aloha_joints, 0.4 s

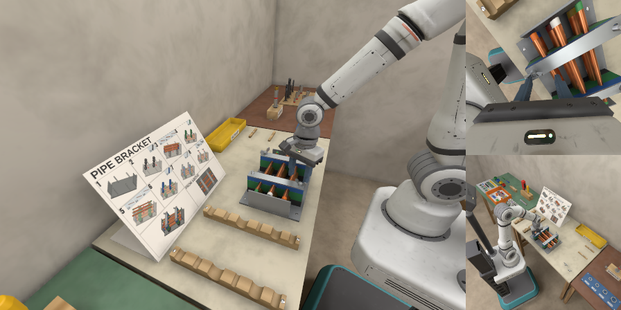R joints -19 5 135 0 39 -61, 382 108 112, 1 0 -100, 98 -18 1, 46. Torso joints 491. Base. Camera 185 661 558, 55 -63 -54, -77 -64 -4
[-0.327, 0.086, 2.364, -0.007, 0.680, -1.056, 0.41, 0.491, 0.000, 0.000, 0.000]

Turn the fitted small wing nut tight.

[-0.399, 0.135, 2.302, -0.003, 0.702, -1.074, 0.42, 0.491, 0.000, 0.000, 0.000]
